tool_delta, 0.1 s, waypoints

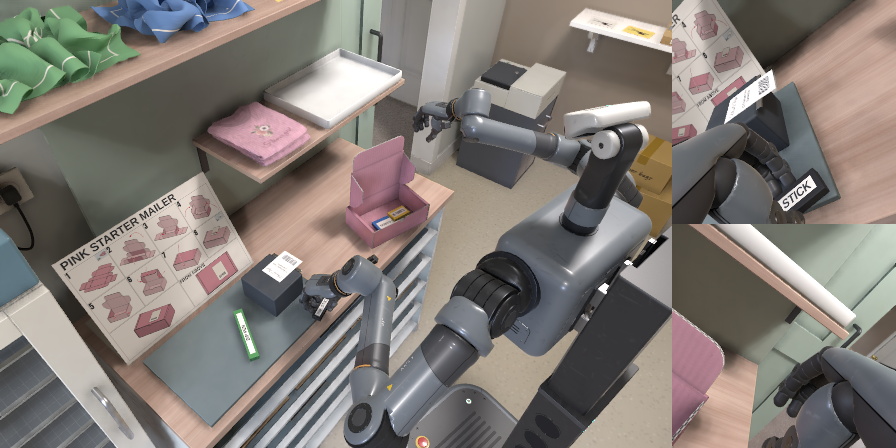R 271 837 1234, -15 97 19, -56 -24 79, 31, tips 17 23 124, 26 70 125, 6 70 125, -15 70 121. L -31 1042 751, -2 100 -1, 89 1 -45, 22, tips 17 -26 124, 25 -64 124, 6 -64 124, -14 -62 121. Base. Camera 1933, 0 71 71, 100 0 0

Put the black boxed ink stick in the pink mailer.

R500499500500500499501t500500500i500501501m500500500r500499500 L500497500500500499484t501487497i499507498m500504499r500502500 B500500500
